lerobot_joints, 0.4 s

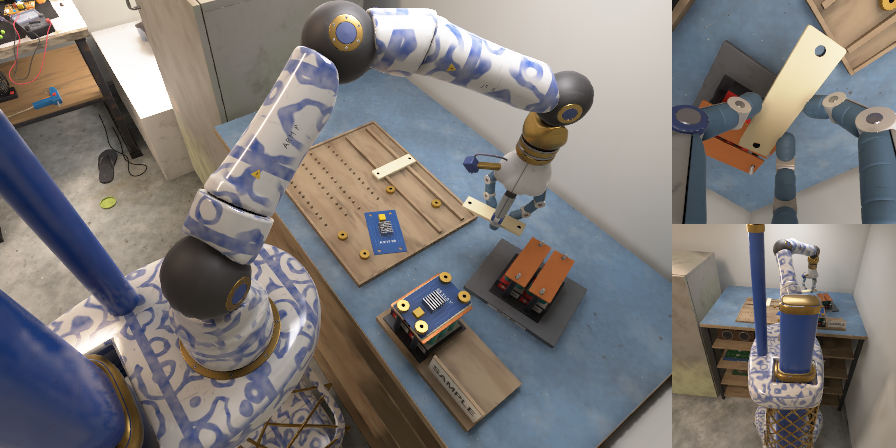R joints -22 52 -60 82 45 73 -59, 572 -119 994, -2 0 -100, 96 30 -2, 36, tips 0 -28 147, 22 14 145, -20 14 146. Torso joints 567. Base. Camera 16 -317 1597, 38 48 -79, 79 -61 2
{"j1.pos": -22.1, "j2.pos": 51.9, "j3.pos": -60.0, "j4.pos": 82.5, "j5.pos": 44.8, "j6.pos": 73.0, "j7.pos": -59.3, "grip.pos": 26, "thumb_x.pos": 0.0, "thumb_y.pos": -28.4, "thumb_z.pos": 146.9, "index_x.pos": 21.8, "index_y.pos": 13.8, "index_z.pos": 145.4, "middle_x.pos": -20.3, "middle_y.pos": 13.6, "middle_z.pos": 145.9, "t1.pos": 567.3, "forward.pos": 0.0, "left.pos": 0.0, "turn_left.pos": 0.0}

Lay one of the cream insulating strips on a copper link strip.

{"j1.pos": -12.9, "j2.pos": 49.6, "j3.pos": -51.2, "j4.pos": 78.8, "j5.pos": 38.2, "j6.pos": 70.0, "j7.pos": -103.2, "grip.pos": 15, "thumb_x.pos": 0.0, "thumb_y.pos": -22.4, "thumb_z.pos": 145.1, "index_x.pos": 20.3, "index_y.pos": 10.3, "index_z.pos": 144.4, "middle_x.pos": -19.0, "middle_y.pos": 9.8, "middle_z.pos": 144.8, "t1.pos": 568.6, "forward.pos": 0.0, "left.pos": -0.2, "turn_left.pos": 0.0}
